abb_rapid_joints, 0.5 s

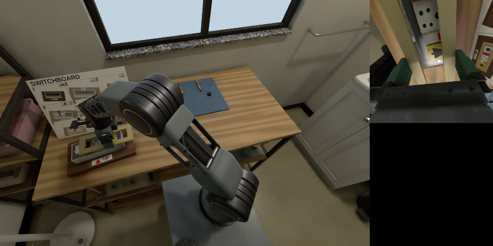R joints -45 39 89 7 48 -54, 424 384 119, 0 13 -99, 100 6 0, 89. Torso joints 496. Base. Camera 10 148 713, 55 -15 -82, -26 -97 0
MoveAbsJ [-44.6,38.7,88.8,7.3,47.8,-53.7], vmax, fine, tool0;
g_MoveTo 88.9;
Set_torso [496.0];
Set_base [0.0,0.0,0.0];

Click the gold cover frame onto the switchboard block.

MoveAbsJ [-48.1,46.8,75.6,6.7,52.8,-52.4], vmax, fine, tool0;
g_MoveTo 80.7;
